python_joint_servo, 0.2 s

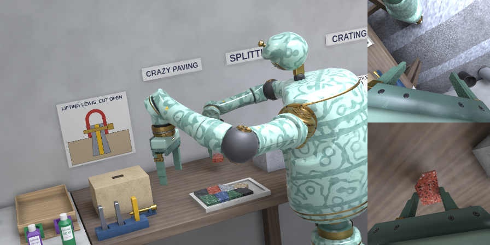R joints 89 57 -92 87 -124 96 83, 528 -368 882, -1 0 -100, -99 -15 1, 51. L joints 130 76 -101 106 154 -136 82, 421 422 1105, -1 0 -100, 0 100 0, 110. Torso joints 299. Base. Camera -147 1698 1608, 36 -90 -25, -93 -33 -14
right.servo_j([1.556, 0.993, -1.600, 1.520, -2.165, 1.681, 1.452])
right.gripper.move(0.051)
left.servo_j([2.273, 1.326, -1.766, 1.842, 2.682, -2.368, 1.424])
left.gripper.move(0.110)
torso.move(0.299)
base.move(0.000, 0.000, 0.000)

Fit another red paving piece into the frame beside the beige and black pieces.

right.servo_j([1.557, 0.997, -1.600, 1.526, -2.167, 1.682, 1.453])
right.gripper.move(0.041)
left.servo_j([2.276, 1.330, -1.765, 1.849, 2.683, -2.369, 1.427])
base.move(-0.037, -0.014, 0.074)
